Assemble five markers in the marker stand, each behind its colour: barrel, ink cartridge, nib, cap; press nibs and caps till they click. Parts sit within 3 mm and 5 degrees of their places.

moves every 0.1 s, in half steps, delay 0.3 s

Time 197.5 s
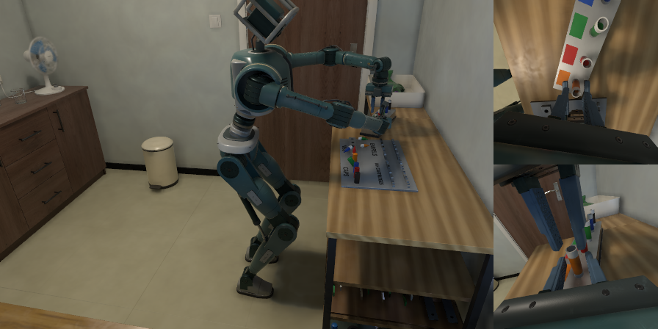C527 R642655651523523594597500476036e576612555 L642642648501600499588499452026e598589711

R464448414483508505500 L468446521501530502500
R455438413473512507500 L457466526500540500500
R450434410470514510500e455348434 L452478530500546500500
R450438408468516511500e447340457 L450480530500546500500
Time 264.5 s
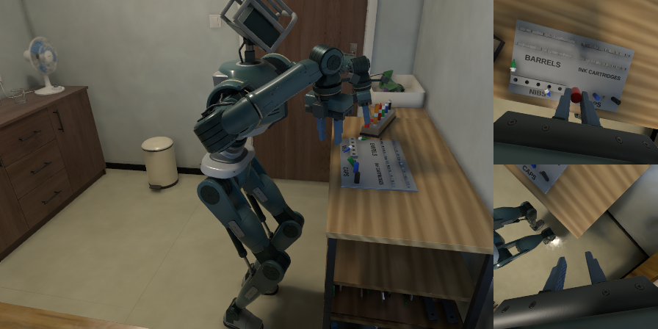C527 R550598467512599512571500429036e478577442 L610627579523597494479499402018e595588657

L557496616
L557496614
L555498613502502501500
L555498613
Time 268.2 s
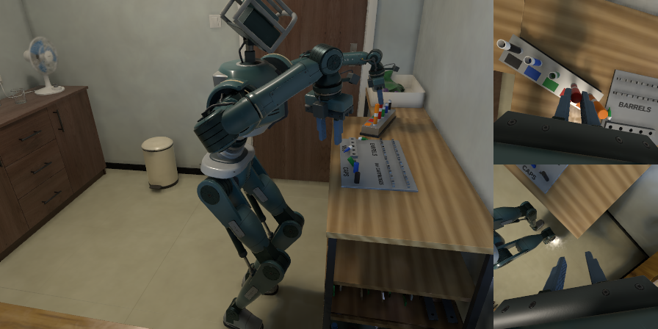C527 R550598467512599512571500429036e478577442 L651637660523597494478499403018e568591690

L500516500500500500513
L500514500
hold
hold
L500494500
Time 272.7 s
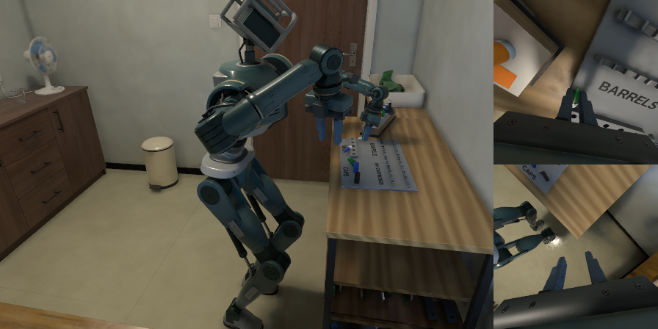C527 R550598467512599512571500429036e479578442 L625669628480598500496499400012e581600678

L500398500e501464502
L500398500
L501398502500500500500
L506402506500504494500
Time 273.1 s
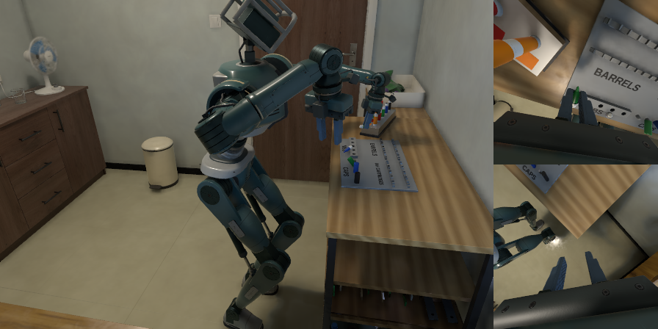C527 R550598467512599512571500429036e479578442 L625651628480598500496499400012e580596679

L520422523499512477500
L535448542496520459500
L544478553493526448500
L549498557490530443500
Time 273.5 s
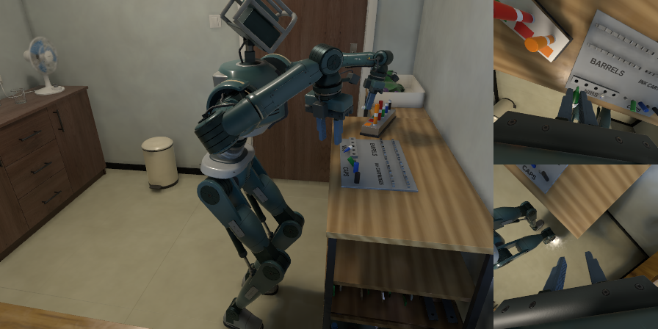C527 R550598467512599512571500429036e479578442 L626627630485599500493499400012e579588680

L550506555486530443500
L548504555482530444500
L547502552478530443500
L545502551475530444500
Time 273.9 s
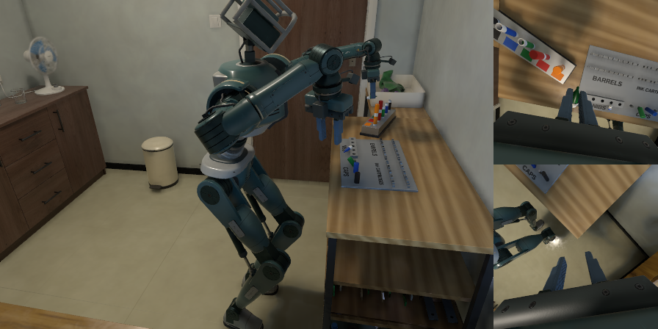C527 R550598467512599512571500429036e479578442 L634623639518598495476500403012e569589689

L542500548472530448500
L540498548470528449500
Re498500499 L536496547470524455500e464512510
L531498541472522460500e487518502
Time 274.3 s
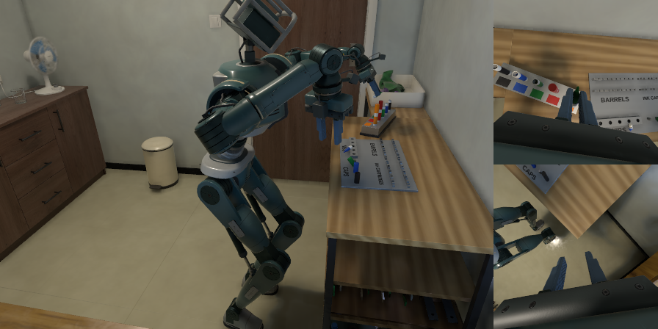C527 R550598467512599512571500429036e479578442 L644623651552581473455499411012e549590700

L529498536473520465500e503520497
L527498535472520468500
L525496533472522468500
L522504530472520468500
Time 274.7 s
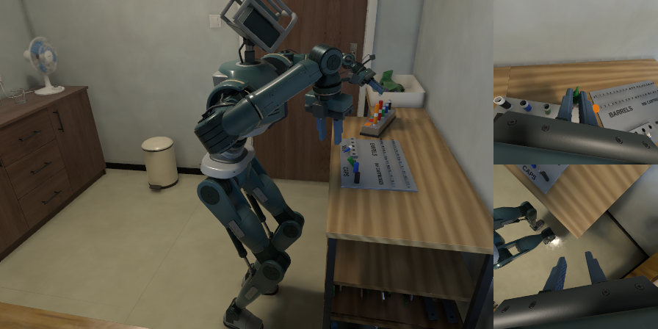C527 R550598467512599512571499429036e479578442 L652622660567552447438498421012e541591702

L518526529475516473500
L517544526479512479500
L511552518488508486500
L506550508
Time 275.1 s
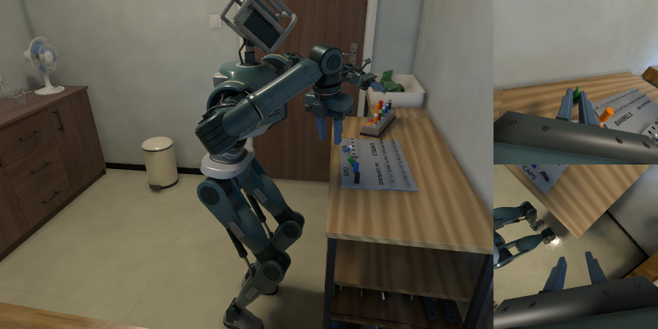C527 R550598467512599512571499429036e479579442 L657623668566524429427498432012e547594700

L501532502499500498500
hold
hold
L501498498
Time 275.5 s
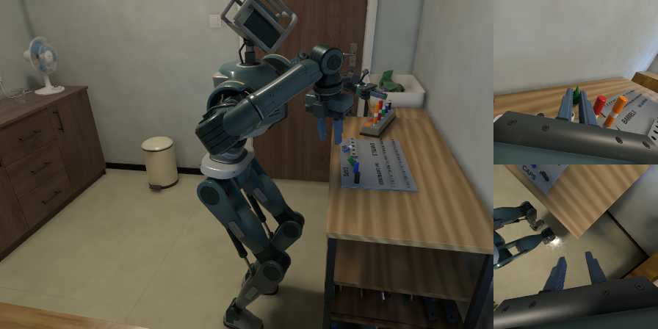C527 R550598467512599512571499429036e479579442 L660635672563510423422499437012e562594694

hold
hold
L500508500
L498516499
L498522499
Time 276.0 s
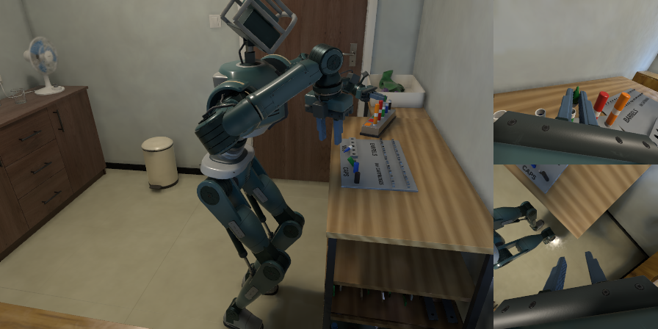C527 R550598467512599512571500429036e479579442 L660635671563509423422500437012e562594694

L500522500
hold
L500504500
hold
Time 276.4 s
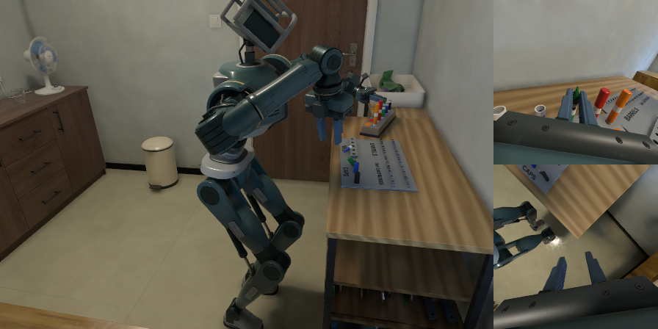C527 R550598467512599512571500429036e479579442 L660639671563509423422499437012e564595692

hold
hold
L500502500
L500504500
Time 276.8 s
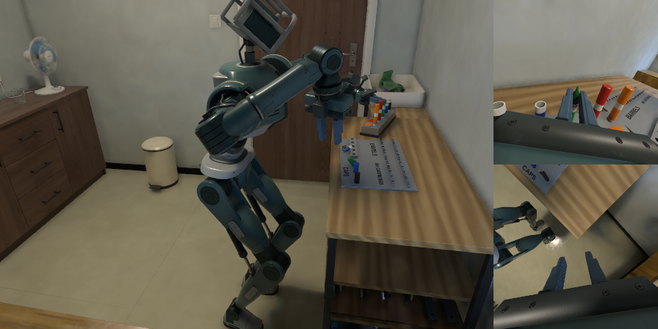C527 R550598467512599512571500429036e479579442 L660640671563509423423500437012e564596692

hold
hold
hold
L500500500500500500513
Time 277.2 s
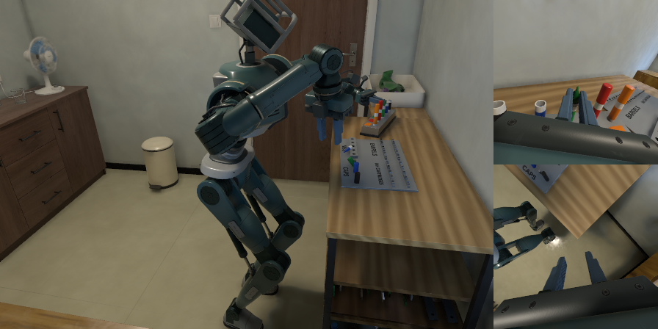C527 R550598467512599512571500429036e479579442 L660640671563509423422500437012e565596692

hold
hold
hold
L490496514
L470490537
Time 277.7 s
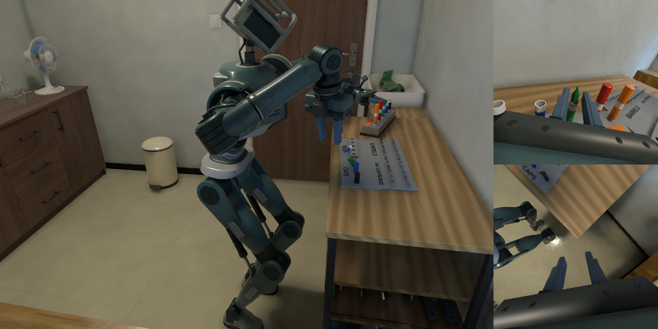C527 R550598467512599512571500429036e479579442 L660640671563509423422500437025e565596692

L467488540510494509503
L483490522522486524500
L499490504530482530500e429486533
L507490498532480531500e450488520
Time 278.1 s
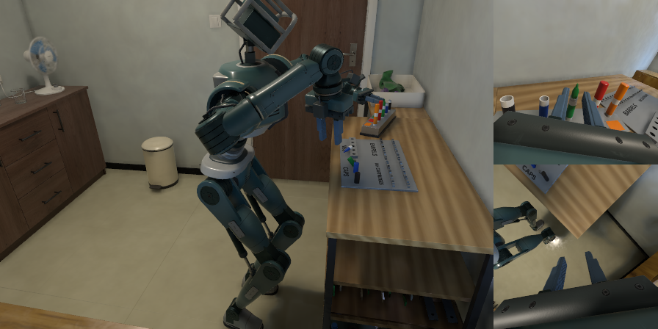C527 R550598467512599512571500429036e479579442 L656639676563511423423499436025e562596693

L509492497532480533500
L509494497531482535500
L510494495529482536500
L510492495529480536500
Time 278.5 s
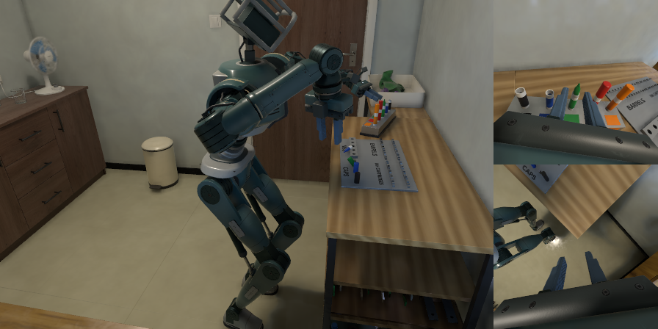C527 R550598467512599512571500429036e478578442 L656636677567540438432499426028e548593700

L508490494529478540500
L508490494529474549500
L508488494530470553500
L506484494529470555500e589496454
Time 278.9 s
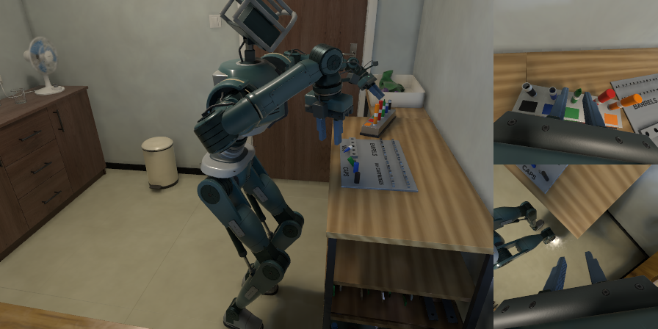C527 R550598467512599512571500429036e478578442 L658634675558571461445499416028e550590699

L504482493526472558500e599492436
L501480490522472559500
L499492489518474551500
L499518491512482537500
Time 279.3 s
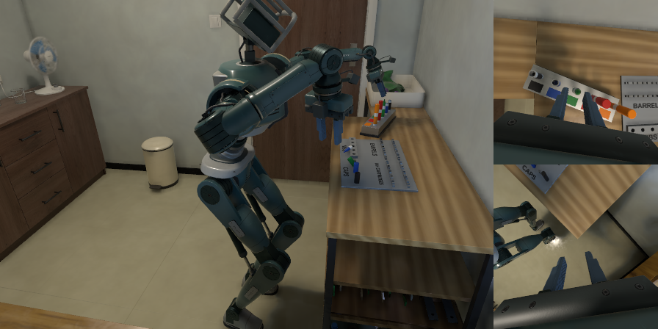C527 R550598467512599512571499429036e479578442 L659631674530595488464499407028e569589689

L497528495506490523500
hold
L500504500
hold
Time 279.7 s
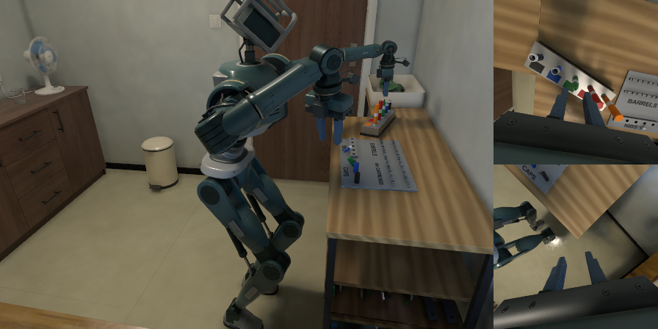C527 R550598467512599512571499429036e479578442 L659632672504600499477500403028e581587678

hold
hold
L499520502
L499540502
L500548500
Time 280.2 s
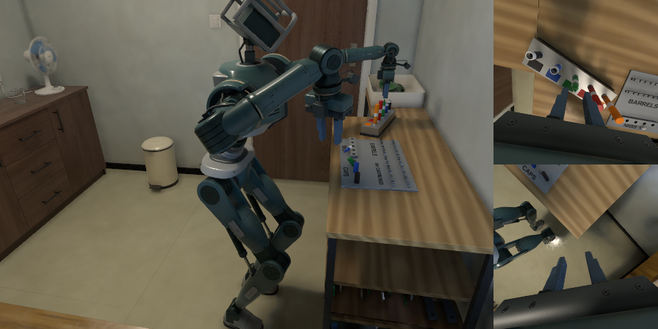C527 R550598467512599512571500429036e479578442 L659633672501600499478499402028e583587675

L500542500
L500526500
hold
hold
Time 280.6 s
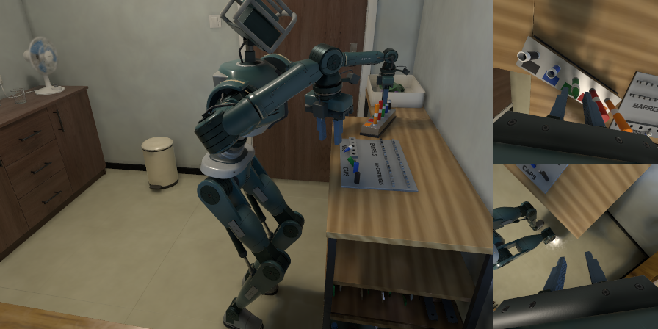C527 R550598467512599512571500429036e479578442 L659642672501600499478499402028e583590676

L500500500500500500472
hold
hold
hold
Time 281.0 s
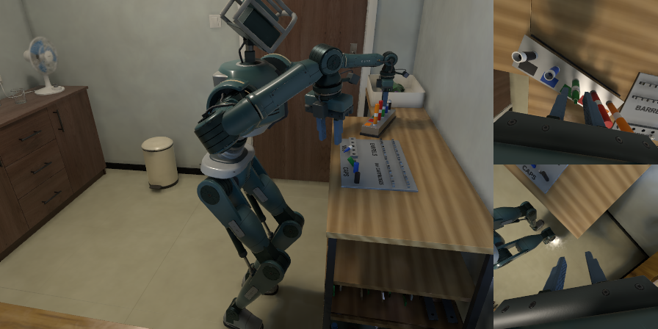C527 R550598467512599512571500429036e479578442 L659643672501600499478499402028e583590676

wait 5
L500510500
L500518500
L499528502
L499536502
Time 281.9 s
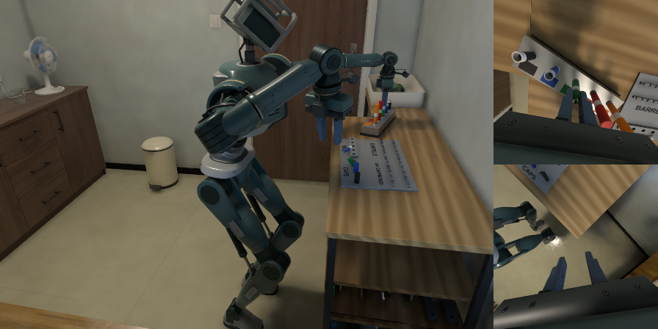C527 R550598467512599512571500429036e479578442 L659643672501600499478499402012e583590676

L499536504
L499534504
L501522504501500504500
L499510504
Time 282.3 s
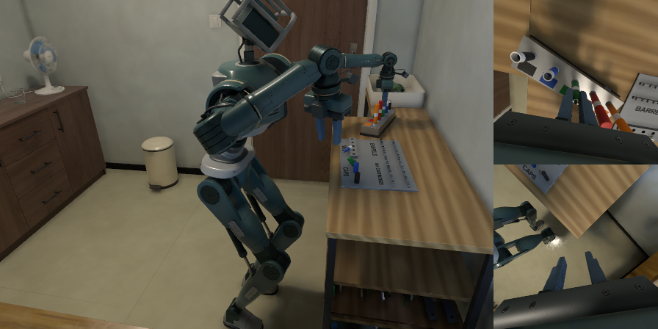C527 R549598466513598512571499429036e479578442 L659644671503600499478499402012e583591676

L499496502
L499486502
L500484500
hold
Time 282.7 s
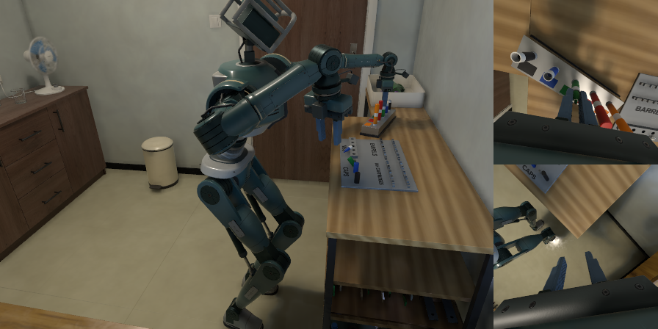C527 R550598467512599512571500429036e479578442 L659644672501600499478499402012e583591676

L500498500
hold
L500502500
L500510500
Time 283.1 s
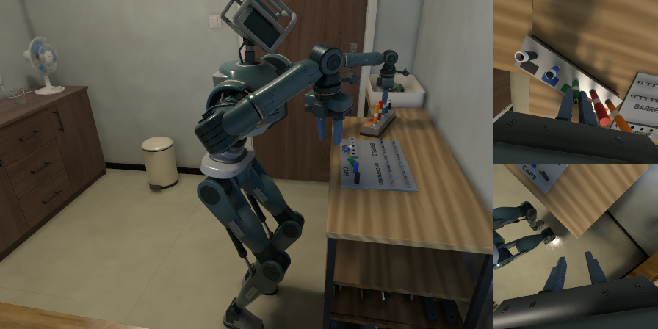C527 R550598467512599512571500429036e479578442 L659641672501600499478500402012e583590676

L500518500500500500513
L500514500
hold
hold
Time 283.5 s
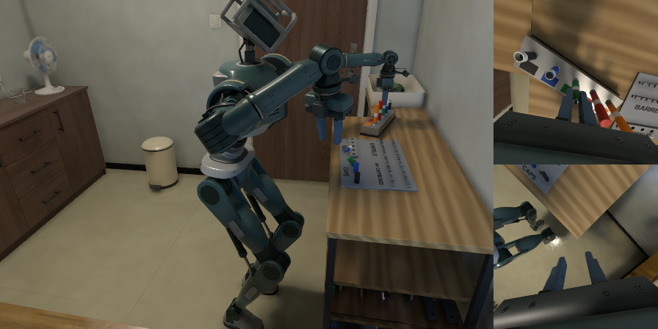C527 R550598467512599512571500429036e479578442 L659643672501600499478499402014e583591676

L500494500
L500468500
L497440495
L485430474
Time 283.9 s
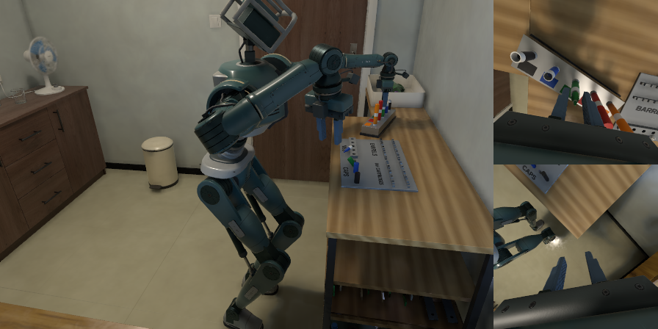C527 R550598467512599512571500429036e479578442 L659644672501600499478499402025e583591676

L469438451500500500507
L454466425499500496500
L441492405497500491500
L437510397496502486500
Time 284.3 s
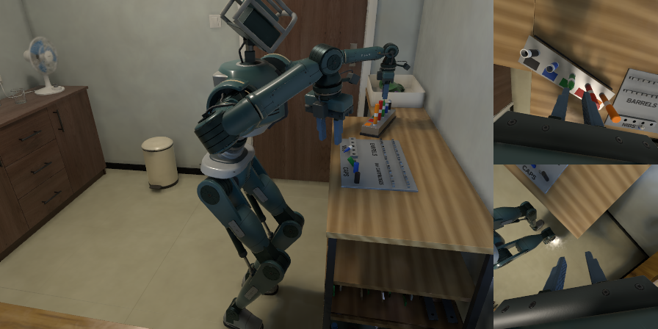C527 R550598467512599512571500429036e479578442 L656630667501600499478500402028e581587678

L436514395495502484500
L437518393495502484500
L439518393495500484500e484500510
L439518393495500482500e494498505
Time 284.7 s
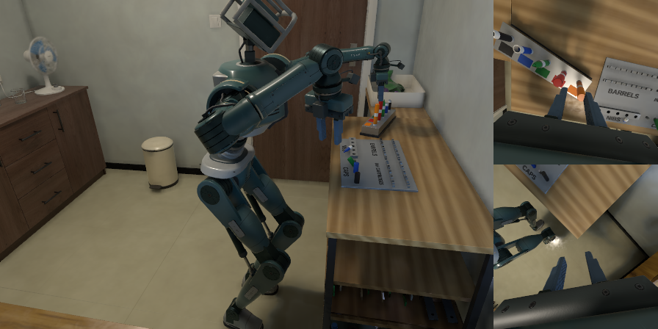C527 R550598467512599512571500429036e479578442 L643630646512599497477500403032e573589686

L439516393493502481500e506502495
L439516393493502483500e517504486
L439516393493502483500e528504477
L439516393495502482500e540502464
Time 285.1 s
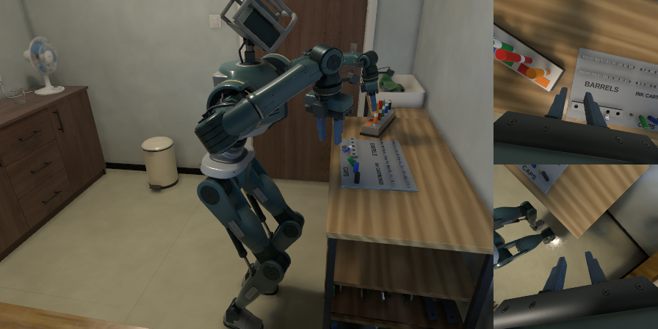C527 R550598467512599512571500429036e479578442 L629634623525597494477500403032e571589687

L439516393495502482500e550500453
L438514395495502482500
L438514395495502484500
L438514395495502484500
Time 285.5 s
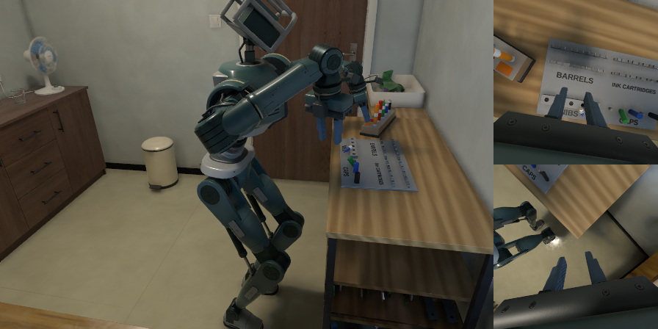C527 R550598467512599512571500429036e479578442 L616637600538592490475500403032e580589680

L439516398493500481500
L444528403495500484500
L451540416496502486500e538530382
L468552446497502491500e519534424
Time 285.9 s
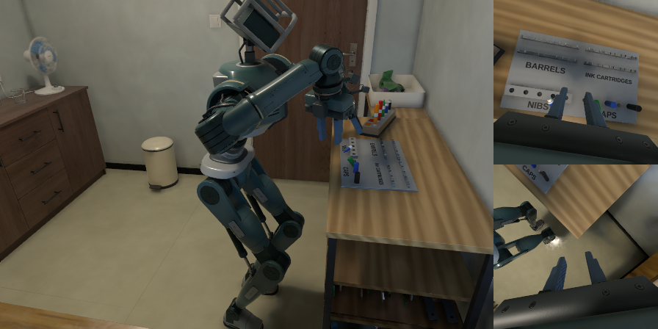C527 R550598467512599512571499429036e479578442 L604640580548587487474500404032e591591665

L484556476e505532464
L495538494
L501512498
L500502500
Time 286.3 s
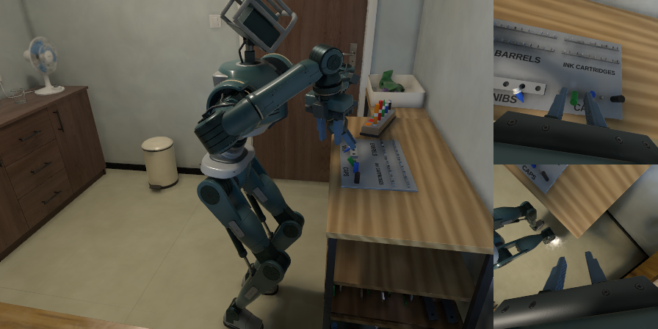C527 R550598467512599512571500429036e479578442 L594651565556581484473499404032e599599641

hold
L500502500499500498500
L499514498497502495500
L497526497498504493500
L499534498500502494500
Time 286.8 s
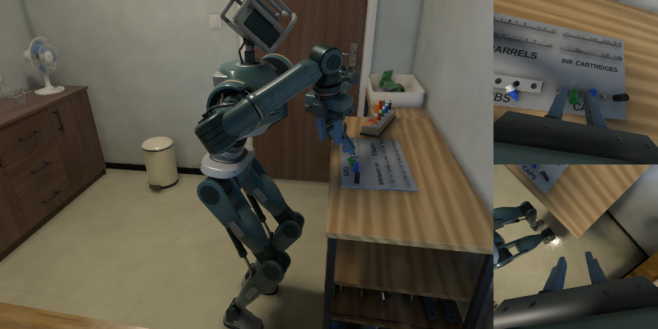C527 R550598467512599512571500429036e479578442 L594652565556581484473499404032e599600641

L500538500
L500536500
L500532500
L500520500
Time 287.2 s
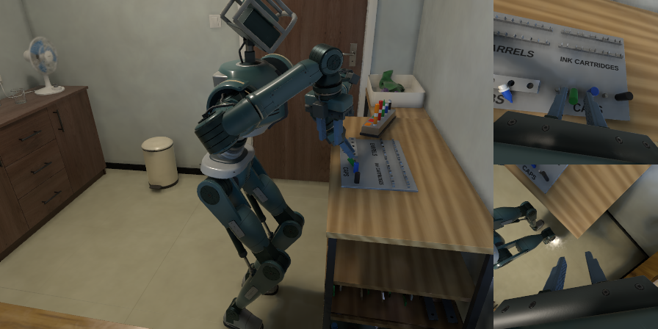C527 R550598467512599512571500429036e479578442 L594657565559579482472499404032e599603640

hold
hold
L500500500500500500468
hold
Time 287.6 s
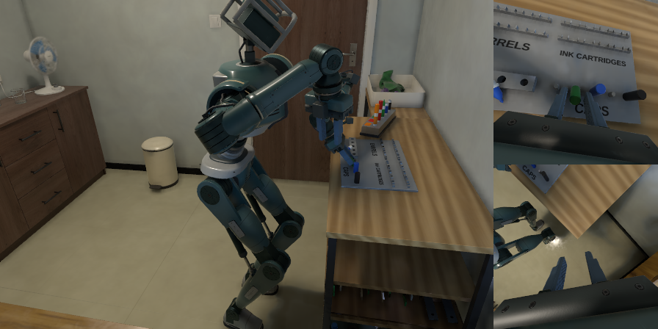C527 R550598467512599512571500429036e479578442 L594664565559579482472499404032e598607639

hold
hold
hold
hold
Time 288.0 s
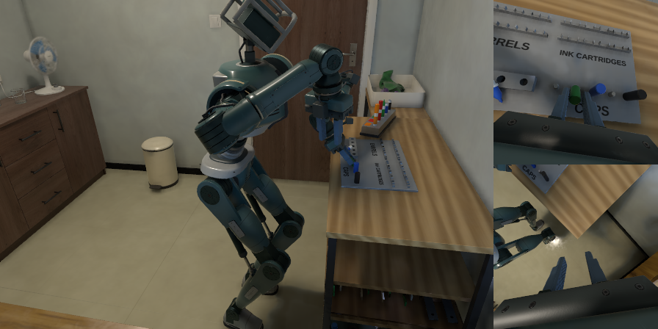C527 R550598467512599512571500429036e479578442 L594664564559579482472499404021e598607639

L500492500
L500486500
L500484500
L502486501
L502490501
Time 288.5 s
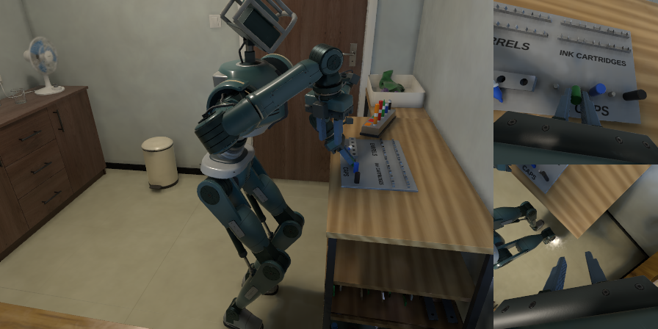C527 R550598467512599512571500429036e479578442 L594663564559579482472499404018e598607639

hold
hold
hold
L500468500e504476499
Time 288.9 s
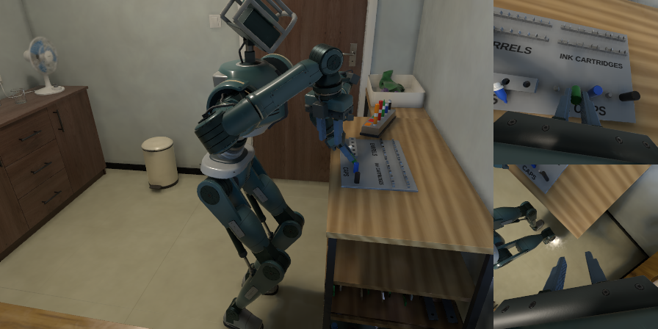C527 R550598467512599512571500429036e479578442 L594660564559579482472499404018e598606640

L500434500e506458500
L500410500e506450502
L501402502e505448506
L506398508e501440511
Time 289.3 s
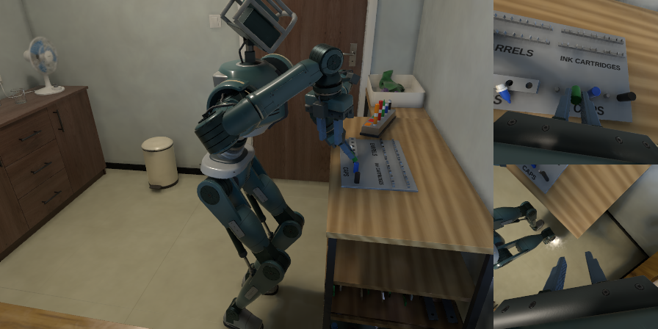C527 R550598467512599512571500429036e479578442 L594653565559579482472499404018e599601640

L513402521501500502500
L530428551503498509500
L548460582504498514500
L560484598504498516500
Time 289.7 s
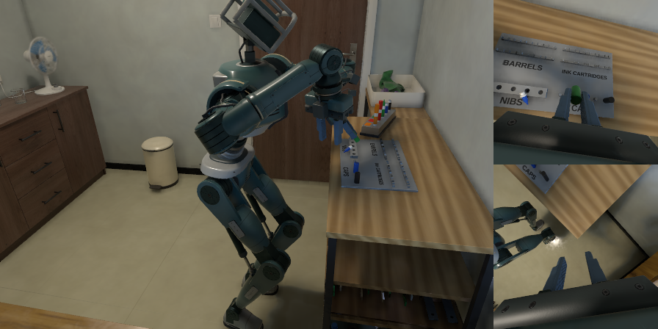C527 R550598467512599512571500429036e479578442 L595632567559579482472499404018e599589643

L564494603505498518500
L564500605505498518500
L561500607505498516500
L561500607505498516500
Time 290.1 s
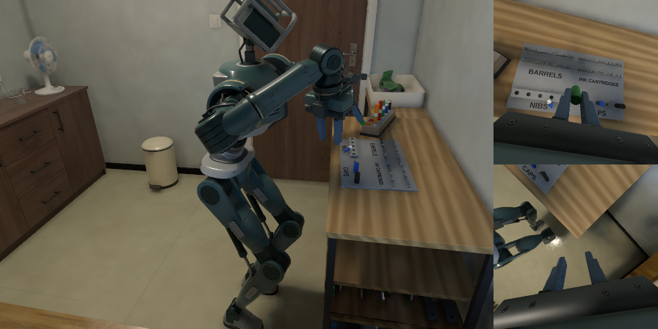C527 R550598467512599512571500429036e479578442 L606626584551585485473499404018e592587663

L562500605505498518500
L562500605505498518500e455496536
L562498605505500516500e470496524
L562498605505500516500e479496514
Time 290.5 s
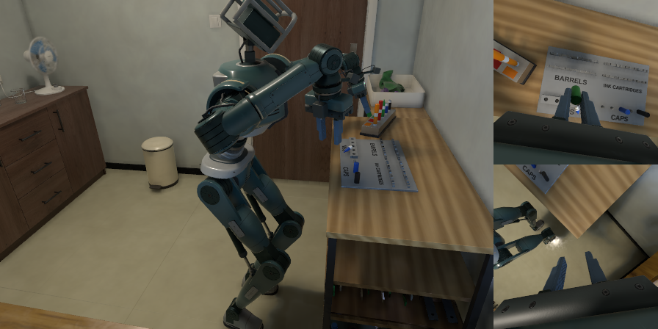C527 R550598467512599512571500429036e479578442 L619626606539591489475499403018e577589682

L562500605505498516500
L564498605505498516500
L562498605507498519500
L562498605507498519500
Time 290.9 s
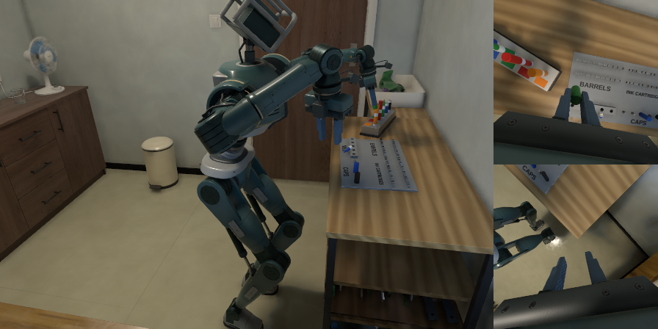C527 R550598467512599512571499429036e479578442 L633626629526596492475499403018e570588689

L562498605505498516500
L557498599506498514500
L555498592506500514500
L546508575505500512500
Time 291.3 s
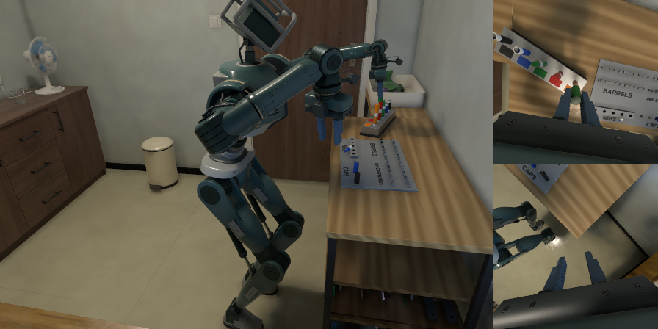C527 R550598467512599512571499429036e479578442 L649625655511599496477499403018e574588685

L532524552504500507500
L518524529505500504500
hold
hold
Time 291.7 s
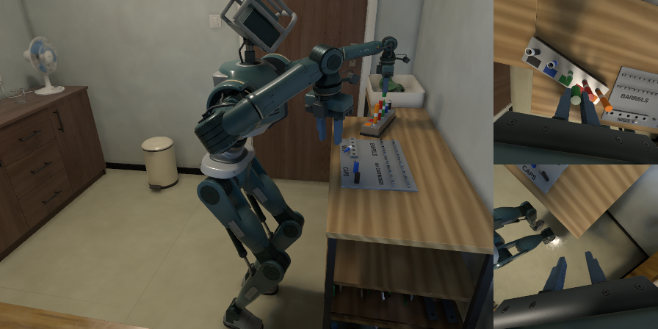C527 R550598467512599512571499429036e479578442 L658628671502600498478499402018e583587676

L501500498500500500500
hold
hold
L500506500
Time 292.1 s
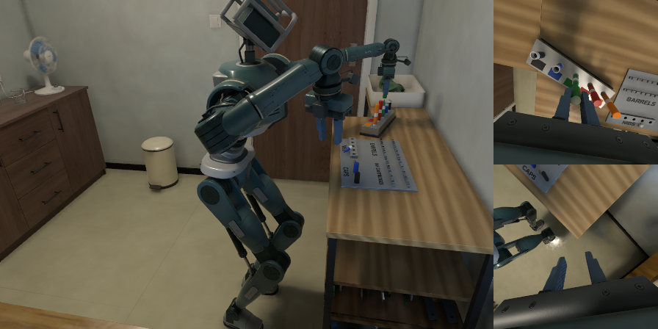C527 R550598467512599512571500429036e479578442 L659629672502600500478500402018e584587675

L500514500
L500524500
L500532500
L500534500
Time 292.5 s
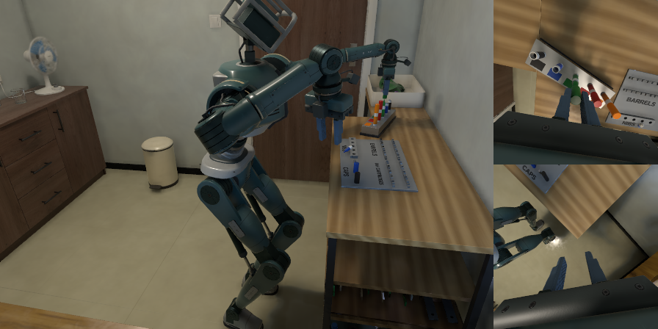C527 R550598467512599512571500429036e479578442 L659630672501600499478500402018e584587675

L500534500
L500530500
L500526500
L499528502
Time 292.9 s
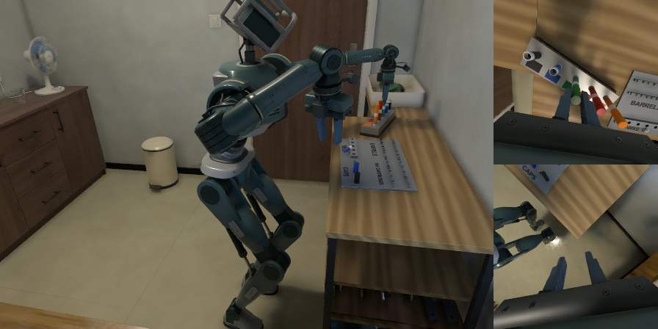C527 R550598467512599512571500429036e479578442 L659637672501600499478500402018e583590676

L501536502
L499538504
L499534504
L499518504
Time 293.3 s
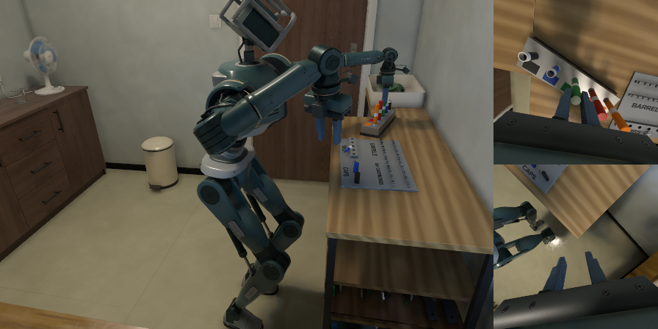C527 R549598466513598512571499429036e479578442 L659639671503600499478500402018e583591676

L501504504
L501492502
L500480500
L498476499
